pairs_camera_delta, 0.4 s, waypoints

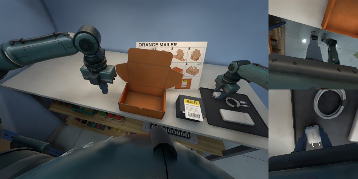R 528 33 627, 13 67 73, 5 73 -68, 35. L -125 5 428, 0 67 74, 98 16 -15, 0. Base. Camera 509, 0 -67 -74

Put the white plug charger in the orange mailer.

R: position x=-10 y=-37 z=-46 grip=-10 | L: position x=+0 y=+0 z=+0 grip=+1 | base forward=+1 left=+1 turn_left=+0.0
